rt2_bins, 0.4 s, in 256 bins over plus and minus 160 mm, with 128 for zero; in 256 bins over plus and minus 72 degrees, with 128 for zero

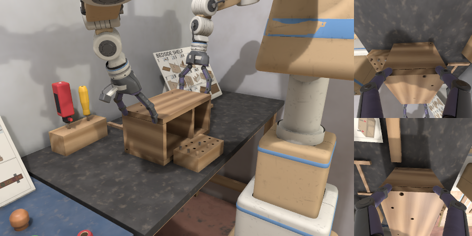R 409 -84 153, 1 18 -98, -100 -1 -1, 91, tips 0 -55 146, 0 52 147. L 405 235 150, 0 -42 -91, 100 0 -1, 96, tips 0 58 146, 0 -55 147. Base. Camera -110 800 430, 52 -77 -36, -83 -56 0

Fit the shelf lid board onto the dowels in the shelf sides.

0 128 120 132 127 128 128 60 128 128 128 128 128 128 128 137 135 129 128 128 59 128 130 128 128 124 127 128 128 128
